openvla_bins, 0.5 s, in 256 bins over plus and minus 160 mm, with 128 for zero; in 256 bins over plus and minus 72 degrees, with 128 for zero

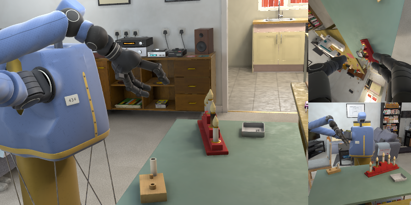R 0 -61 1344, 70 55 46, -68 33 65, 72, tips 0 -48 176, 15 46 178, -15 46 178. Camera 615, -6 -96 -26

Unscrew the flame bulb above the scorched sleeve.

178 104 175 171 175 171 130 128 128 128 128 128 128 128 128 128
